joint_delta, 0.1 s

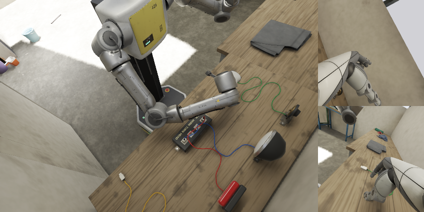R joints 44 19 -36 85 -109 78 152, 528 73 937, -19 7 -98, 19 98 4, 31, tips 13 18 134, 16 84 135, 6 47 80, -11 43 71. L joints 26 41 18 136 -140 66 -60, 578 234 1347, 63 -76 16, -78 -62 12, 104, tips 9 10 133, 25 -112 135, 6 -113 135, -11 -113 131. Torso joints 784. Camera 697 -497 1728, -43 29 -86, 77 62 -17

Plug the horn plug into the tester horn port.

R544420504323560518480499t500501500i500500500m500500500r500500500 L499500500500501499499500
